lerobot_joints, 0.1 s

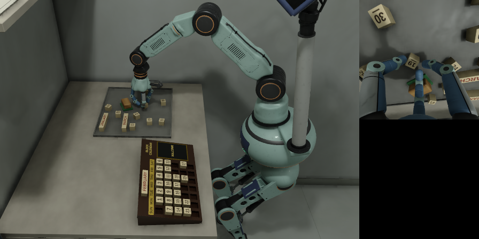R joints 18 33 88 4 48 -65, 507 -172 37, 1 0 -100, 71 70 1, 30, tips 0 -38 147, 13 8 147, -13 8 147. Torso joints 198. Base. Camera 443 1186 960, -7 -80 -60, -100 7 2
{"j1.pos": 18.1, "j2.pos": 33.3, "j3.pos": 88.4, "j4.pos": 4.3, "j5.pos": 47.8, "j6.pos": -65.4, "grip.pos": 21, "thumb_x.pos": 0.0, "thumb_y.pos": -38.2, "thumb_z.pos": 146.8, "index_x.pos": 13.0, "index_y.pos": 7.7, "index_z.pos": 146.9, "middle_x.pos": -12.9, "middle_y.pos": 7.8, "middle_z.pos": 146.5, "t1.pos": 198.3, "forward.pos": 0.0, "left.pos": 0.0, "turn_left.pos": 0.0}

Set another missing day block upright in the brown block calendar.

{"j1.pos": 18.1, "j2.pos": 33.5, "j3.pos": 88.4, "j4.pos": 4.3, "j5.pos": 47.5, "j6.pos": -65.4, "grip.pos": 21, "thumb_x.pos": 0.0, "thumb_y.pos": -38.1, "thumb_z.pos": 146.8, "index_x.pos": 12.7, "index_y.pos": 7.8, "index_z.pos": 147.0, "middle_x.pos": -13.0, "middle_y.pos": 7.8, "middle_z.pos": 146.5, "t1.pos": 198.2, "forward.pos": -0.1, "left.pos": 0.2, "turn_left.pos": 0.0}
